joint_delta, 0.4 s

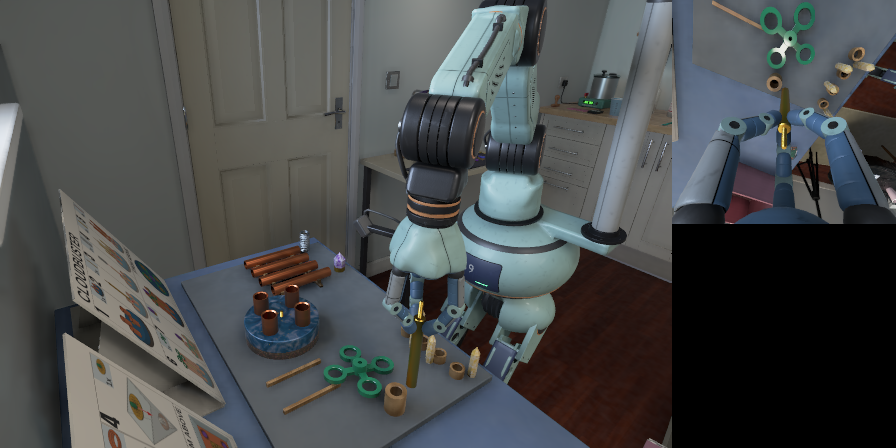R joints -23 35 69 -4 68 -146, 545 233 163, 1 0 -100, -99 17 -1, 10, tips 0 -12 146, 11 6 146, -12 7 146. Torso joints 273. Base. Camera 896 515 509, -54 -72 -43, -80 60 1

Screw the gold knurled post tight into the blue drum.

R574473468515553443496t500518490i478487485m524487484 B500500500
